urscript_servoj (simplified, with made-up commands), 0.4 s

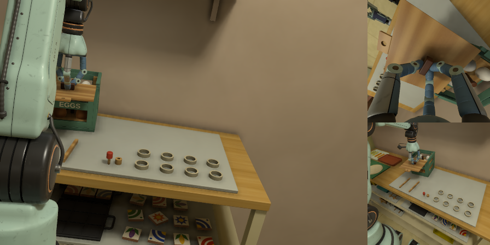R joints -5 10 90 -1 72 -1, 452 40 197, -4 0 -100, 99 10 -4, 9, tips 0 -20 146, 8 5 143, -6 6 144. Torso joints 209. Base. Camera -518 -192 488, 93 -13 -35, -7 -98 18
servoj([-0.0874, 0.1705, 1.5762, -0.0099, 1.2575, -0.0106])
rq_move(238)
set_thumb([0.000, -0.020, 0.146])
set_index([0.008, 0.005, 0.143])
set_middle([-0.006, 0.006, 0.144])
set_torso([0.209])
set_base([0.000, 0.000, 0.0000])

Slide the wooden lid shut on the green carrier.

servoj([-0.0896, 0.2109, 1.5153, -0.0095, 1.2779, 0.0041])
rq_move(255)
set_thumb([0.000, 0.005, 0.132])
set_index([0.005, -0.011, 0.137])
set_middle([0.000, -0.011, 0.135])
set_base([0.000, 0.000, -0.0002])
